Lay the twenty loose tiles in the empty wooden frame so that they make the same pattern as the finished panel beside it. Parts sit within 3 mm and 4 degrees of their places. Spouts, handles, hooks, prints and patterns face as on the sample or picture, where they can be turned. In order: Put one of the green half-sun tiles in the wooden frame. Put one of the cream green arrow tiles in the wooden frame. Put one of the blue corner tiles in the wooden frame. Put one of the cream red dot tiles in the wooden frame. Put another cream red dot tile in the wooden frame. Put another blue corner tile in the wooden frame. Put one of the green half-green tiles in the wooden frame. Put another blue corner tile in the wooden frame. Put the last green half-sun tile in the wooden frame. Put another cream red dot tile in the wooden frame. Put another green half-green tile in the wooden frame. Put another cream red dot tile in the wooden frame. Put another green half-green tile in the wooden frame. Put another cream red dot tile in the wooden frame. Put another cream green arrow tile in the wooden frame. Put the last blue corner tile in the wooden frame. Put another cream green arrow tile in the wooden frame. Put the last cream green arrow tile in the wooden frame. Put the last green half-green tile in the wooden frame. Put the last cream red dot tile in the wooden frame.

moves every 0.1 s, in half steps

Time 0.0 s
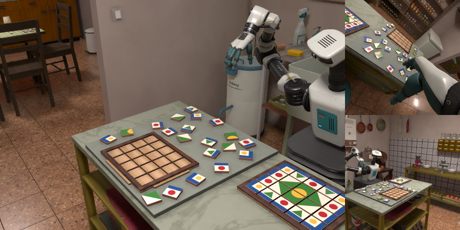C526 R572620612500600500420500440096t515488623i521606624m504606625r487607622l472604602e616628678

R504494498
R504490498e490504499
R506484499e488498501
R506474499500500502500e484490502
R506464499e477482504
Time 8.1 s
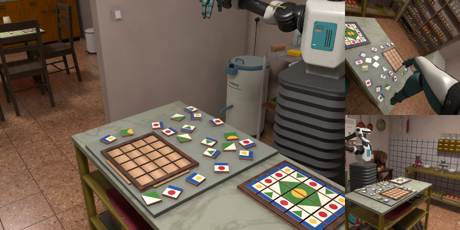C526 R537561597497600507448504414096t515488623i523606624m506606625r490540566l478539560e564556681

R474564445508474503500e447560454
R478572439506472503500e445574450
R483578438506472503500e455576449
R487584438504472500500e461584450
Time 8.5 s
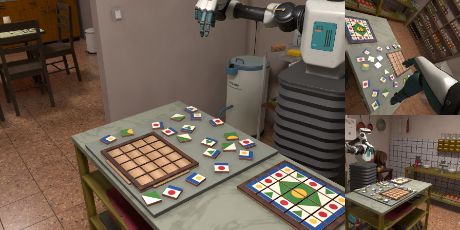C526 R532577587494599510465508406096t515488623i523606624m506606625r490540566l478539560e553570671

R493588439502472500500e473590451
R498592441500474500500
R506596442500474500500
R512598447498476500500
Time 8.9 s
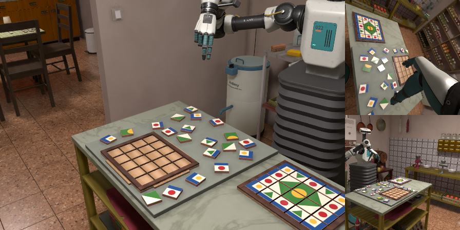C526 R531596576493599510483509402096t515488623i523606624m506606625r490540566l478539560e549591660

R520602450496476500500
R525598456496480498500
R533596459496482498500
R536592464496484498500
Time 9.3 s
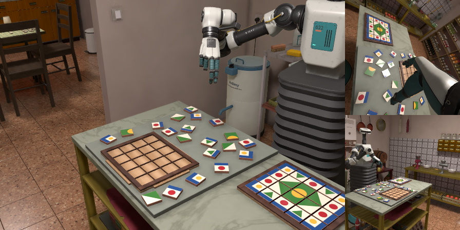C526 R535616567494600507498506400096t515488623i523606624m506606625r490540566l478539560e554612651

R540590468496486498500
R541584474494488495500
R542576480494490495500
R542570484496492498500
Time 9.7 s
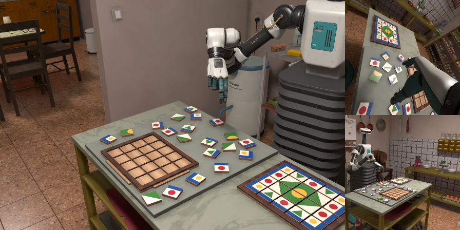C526 R543634562496600503507503400096t515488623i523606624m506606625r490540566l478539560e565629646

R541562488498494498500
R541556490498496496500
R537548492
R533540496498498498500
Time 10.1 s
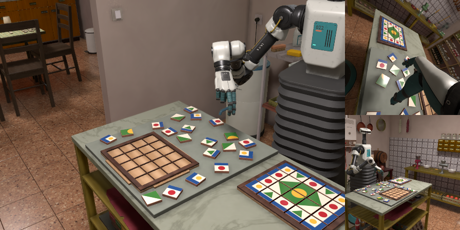C526 R551646560498600501510501401096t515488623i523606624m506606625r490540566l478539560e579641642

R528532497498498498500
R522524498
R518518498
R512510497500500498500
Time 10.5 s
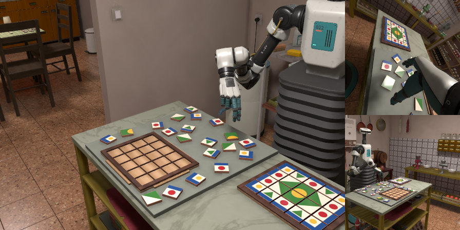C526 R555652560499600500511500401096t515488623i523606624m506606625r490540566l478539560e586645641

hold
hold
R502498498
hold
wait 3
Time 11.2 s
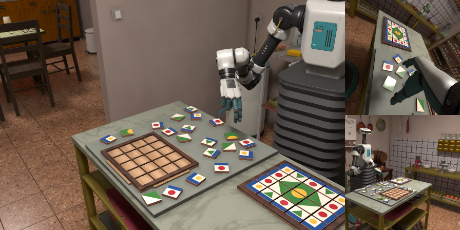C526 R556653560500600500511500401096t515488623i523606624m506606625r490540566l478539560e587646640

R502496496
hold
R502496496
hold
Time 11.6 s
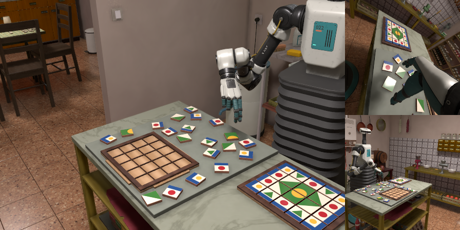C526 R556653560500600500511500401096t515488623i523606624m506606625r490540566l478539560e587646640

hold
R502500498t500501500i500499500m500499500
R502512498500500502500t500512501i500485501m500488500
R502528498
R502546498t500513501i501488500m500488500
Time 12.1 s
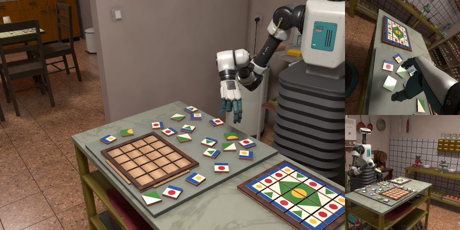C526 R556655560500600500511500401082t515498624i523593625m506597625r490540566l478539560e590647639

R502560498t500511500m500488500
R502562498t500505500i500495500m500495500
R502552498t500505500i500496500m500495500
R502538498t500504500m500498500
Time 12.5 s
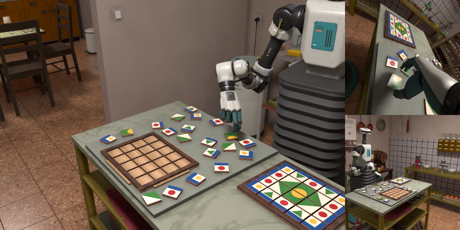C526 R556667560500600500511500401065t515507624i524586625m506587625r490540566l478539560e598650639

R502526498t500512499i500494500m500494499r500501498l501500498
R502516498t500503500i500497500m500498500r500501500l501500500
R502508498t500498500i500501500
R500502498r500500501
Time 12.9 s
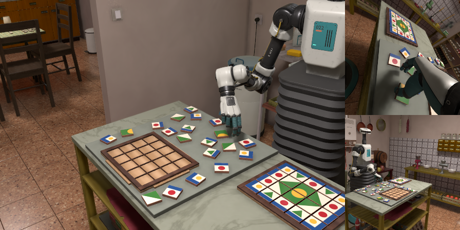C526 R556671560500600500511500401054t515513624i524582625m506583625r490541566l479539559e600651639

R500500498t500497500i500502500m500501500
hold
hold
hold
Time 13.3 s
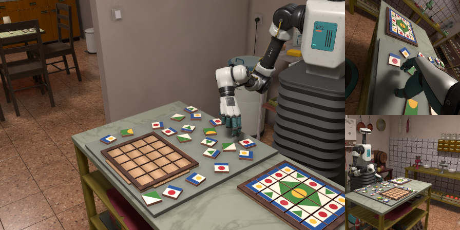C526 R556672560500600500511500401060t515510624i524584625m506584625r490541566l479539560e600651639

hold
R502482500
R500468500
R494462503
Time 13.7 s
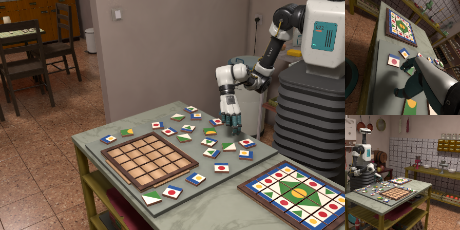C526 R556670560500600500511500401060t515510624i524584625m506585625r490541566l479539560e599650639

R483470508
R468482517
R453494523498498500500
R447506528
